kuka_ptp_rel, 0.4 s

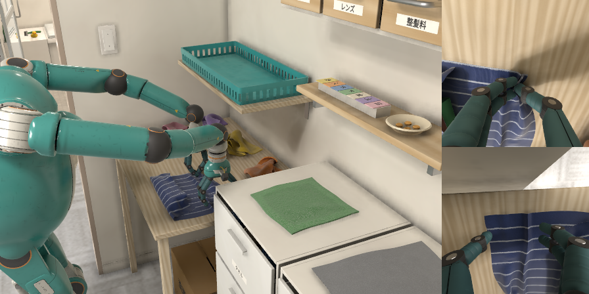R joints 79 29 -77 52 83 -76 -141, 572 -131 35, -1 -1 -100, -100 0 1, 78, tips 0 -48 146, 12 47 146, -12 47 146. L joints 86 22 -97 42 -77 66 37, 580 103 18, 0 0 -100, 100 2 0, 0, tips 0 7 146, 12 -5 147, -12 -5 147. Torso joints 485. Base. Camera 87 -1371 868, 34 84 -43, 92 -39 -3

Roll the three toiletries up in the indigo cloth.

R: PTP_REL {A1 -0.16, A2 -0.07, A3 -0.02, A4 -0.08, A5 -0.09, A6 0.15, A7 -0.03}
R: GRIP(86.7)
R: SET_thumb({thumb_x 0.0, thumb_y -3.8, thumb_z 0.1})
R: SET_index({index_x 0.0, index_y 2.5, index_z 0.0})
R: SET_middle({middle_x 0.0, middle_y 2.5, middle_z 0.0})
